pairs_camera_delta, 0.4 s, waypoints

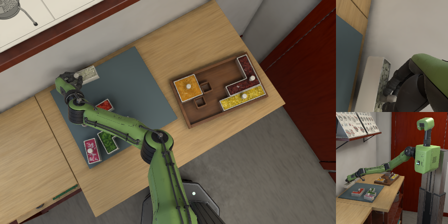R -363 -137 980, 17 -62 76, -97 -22 4, 12, tips 15 31 124, 24 55 126, 6 60 125, -10 41 58. Base. Camera 1079, 0 -18 -98

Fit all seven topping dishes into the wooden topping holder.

position x=+60 y=+52 z=-19 rotation rx=+1.0 ry=-1.9 rz=-6.6 grip=-12 thumb thumb_x=+1 thumb_y=+17 thumb_z=-6 index index_x=-2 index_y=-9 index_z=-4 middle middle_x=+0 middle_y=-8 middle_z=-3 ring ring_x=+0 ring_y=+1 ring_z=-2 | base forward=+0 left=+0 turn_left=+0.0
